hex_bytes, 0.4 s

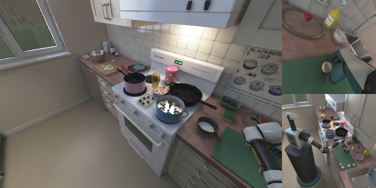R 677 625 288, 0 100 0, 100 0 -5, 35, tips 15 12 124, 15 81 125, 7 43 74, -10 40 66, -21 39 60. Base. Head 2 38. Camera 1564, 0 62 79, 100 0 0

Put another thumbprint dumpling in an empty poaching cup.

800800800800800800CAA80386680280978D8028008008008008008007FD7FF7F3800800800800800
